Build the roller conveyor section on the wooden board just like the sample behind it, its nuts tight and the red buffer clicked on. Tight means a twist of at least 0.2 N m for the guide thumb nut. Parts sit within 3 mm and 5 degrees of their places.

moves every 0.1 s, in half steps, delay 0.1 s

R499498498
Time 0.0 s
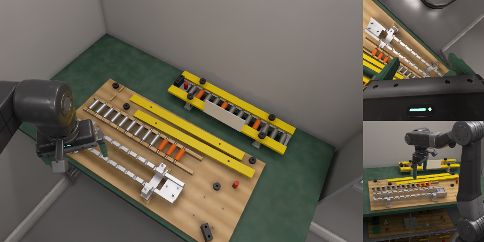C557 R448655323500600500404500471110e427563239

B504498500
B514493500
B528487500
B540482499
R500504506 B548478499
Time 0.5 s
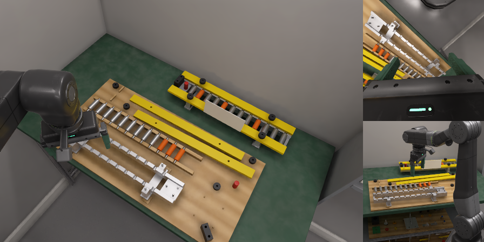C557 R450655334500600500404500471110e429563251

B552477500
B551477500
B546479499
B537483499
B525489500
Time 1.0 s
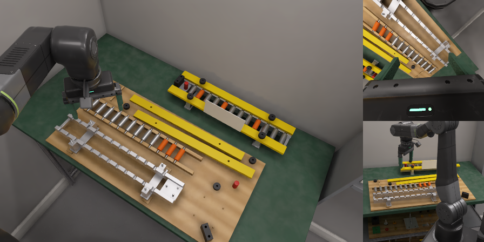C557 R454656361500600500404500472110e432563275

B511495500
hold
hold
hold
hold
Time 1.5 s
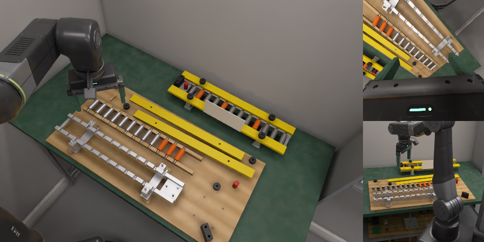C557 R454655365500600500404500472110e433563282

hold
hold
R494508508500504500460
R487522520500510500460
R477540537500518500460
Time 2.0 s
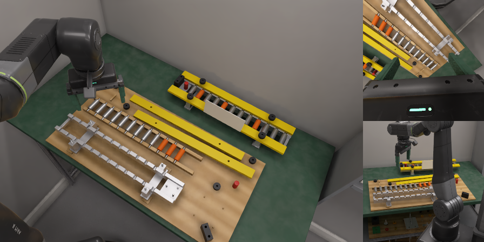C557 R453658368500600500403500475110e433564285

R469554552500526500500
R463562562500530500460
R462564564502530499460
R462564564502532499460
R461566562502532499460
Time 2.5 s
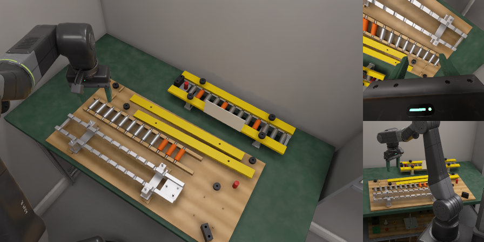C557 R444673383500600499400500499058e431569300

R461566562502532499479
R461564562502532501500
R462566564502532501500
R465568561500532500500
R467570555500532500500
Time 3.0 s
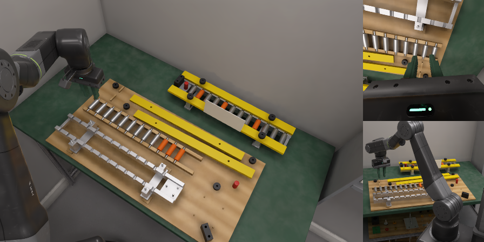C557 R433693402500600499405501532026e425585325

R473572545502530501500
R481568530502524501500
R488558516502518499500
R493542506502512499500
R498526501
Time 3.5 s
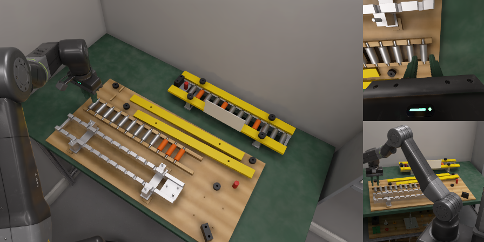C557 R428710410500600500414500551026e422595335

R501512498500502500500
hold
hold
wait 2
R499496498
hold
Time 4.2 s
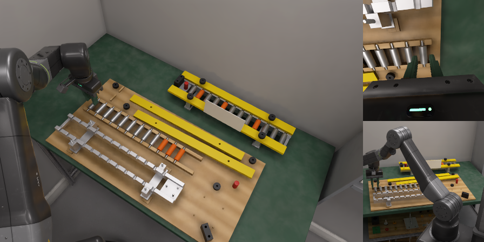C557 R428712410500600500415500552026e421597337

hold
hold
R499506498
R499514498
R499524496
R501528496
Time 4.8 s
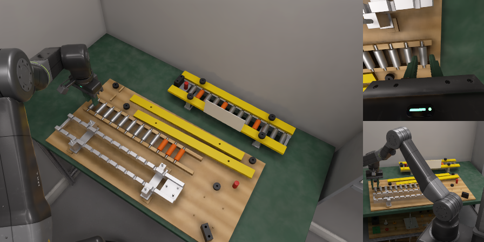C557 R428715410500600500415500552026e421598338

R501524498
R501514498
hold
R499500498
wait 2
R499498498500500500475
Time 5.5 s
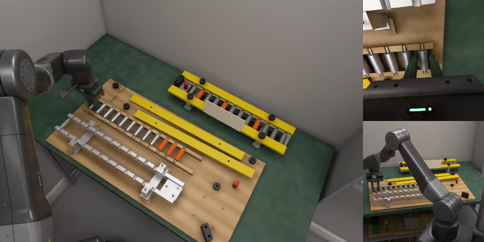C557 R428719410500600500415500552026e421600339

hold
hold
hold
R499496498
R499484498
R498464494
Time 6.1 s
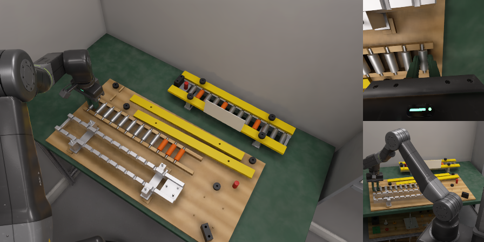C557 R428719410500600500415500552018e421600339

R491440484
R481424470
R467432447
R455452427
R448472417500500500500
